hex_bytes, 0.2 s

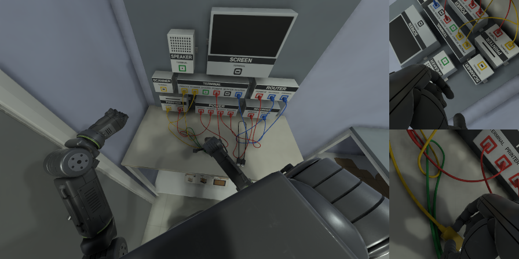R 74 662 374, 3 100 -3, 3 3 100, 6, tips 15 25 90, 15 51 92, 6 37 55, -8 34 50, -18 33 45. L -294 337 325, -46 18 87, -88 0 -47, 14, tips 14 -21 90, 14 -58 91, 5 -37 62, -8 -34 55, -18 -33 50. Base. Head -25 52. Camera 1516, 0 79 61, 100 0 0

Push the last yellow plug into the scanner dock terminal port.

80783E7FC7F8732740FFF800800800800800800800800800800800800800800800800800800800800800D2A800800800800800800800800800800800800800800800800800800800800
